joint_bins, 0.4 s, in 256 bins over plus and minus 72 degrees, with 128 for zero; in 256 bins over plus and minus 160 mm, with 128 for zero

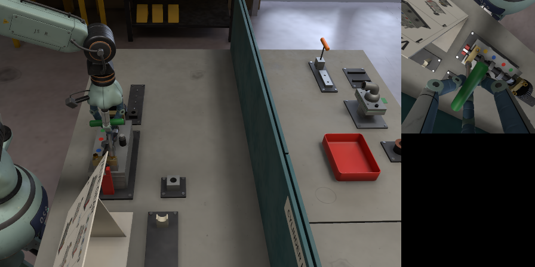R joints -11 -10 119 -3 67 -81, 311 48 260, -3 -4 -100, -6 100 -4, 4, tips 0 -12 146, 9 6 146, -5 4 146. Torso joints 285. Base. Camera 497 -758 977, 6 73 -68, 100 -6 3

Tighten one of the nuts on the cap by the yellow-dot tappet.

126 125 131 126 125 45 0 128 128 128 128 128 128 128 128 128 128 128 128 128
